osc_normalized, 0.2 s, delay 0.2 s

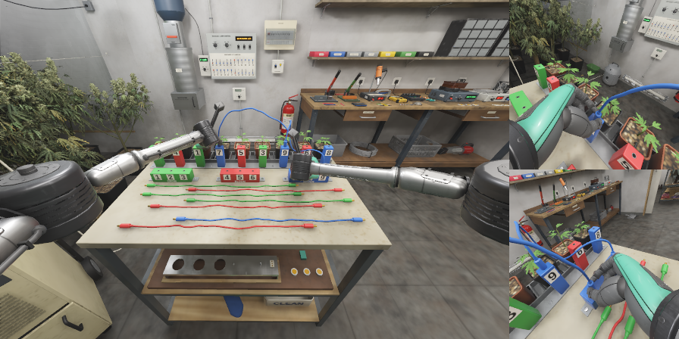R 699 -170 68, 68 26 -68, 33 -94 -2, 3, tips 13 35 124, 16 62 126, 6 45 62, -10 43 56, -22 41 51. L 800 155 127, 63 -36 -69, -51 -86 -3, 4, tips 15 -33 124, 16 -60 125, 7 -45 62, -10 -43 56, -22 -42 51. Base. Head 0 28. Camera 148 0 451, 81 0 -58, 0 -100 0

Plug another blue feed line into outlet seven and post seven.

[-0.056, -0.022, 0.056, 0.000, 0.000, 0.000, 0.72, 0.000, -0.018, 0.000, -0.003, 0.018, -0.003, 0.000, -0.003, 0.023, 0.001, -0.012, 0.027, 0.003, -0.011, 0.022, -0.063, 0.036, 0.061, 0.000, 0.000, 0.000, 0.73, 0.003, 0.018, 0.000, 0.000, -0.011, 0.000, 0.000, 0.003, 0.033, 0.003, 0.007, 0.022, -0.001, 0.011, 0.015, 0.000, 0.000, 0.000, 0.000, 0.000]
